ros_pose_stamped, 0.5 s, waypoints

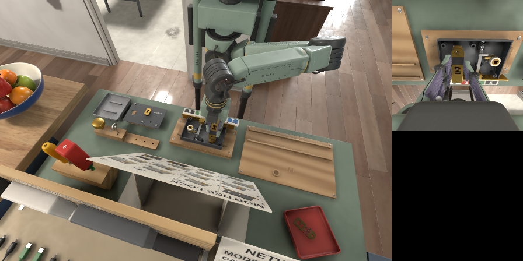R 532 45 76, 0 1 -100, 0 -100 -1, 25. Base. Camera 931 109 687, -51 -17 -84, -28 96 -2
pose: {position: {x: 0.5324, y: 0.0450, z: 0.0760}, orientation: {x: -1.000, y: -0.001, z: 0.000, w: 0.003}}
gripper: {position: 0.0252}
base: {forward: 0.0000, left: 0.0000, turn_left: 0.000}

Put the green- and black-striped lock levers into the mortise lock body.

pose: {position: {x: 0.5323, y: 0.0448, z: 0.0684}, orientation: {x: -1.000, y: -0.001, z: -0.001, w: 0.003}}
gripper: {position: 0.0156}
base: {forward: -0.0001, left: 0.0001, turn_left: 0.000}
